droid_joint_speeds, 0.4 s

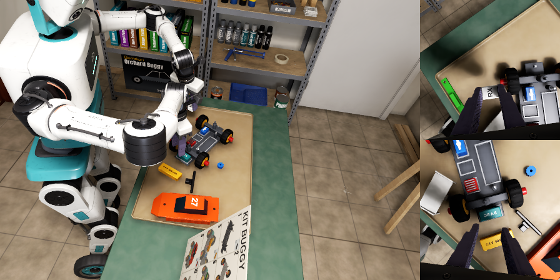R joints 104 36 -111 115 -87 70 56, 404 -121 105, 4 4 -100, 36 -93 -2, 44. L joints 87 23 -91 100 -106 96 123, 476 108 113, 17 19 -97, 73 -68 -1, 31. Torso joints 388. Base. Camera 334 -836 901, 17 67 -72, 98 -15 9

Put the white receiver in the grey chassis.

[-0.02, 0.16, -0.15, 0.18, -0.10, -0.03, 1.87, 0.66, -0.06, -0.73, -0.05, -0.72, -0.05, -0.06, -0.04, 1.00, 0.002, 0.000, 0.000, 0.000]
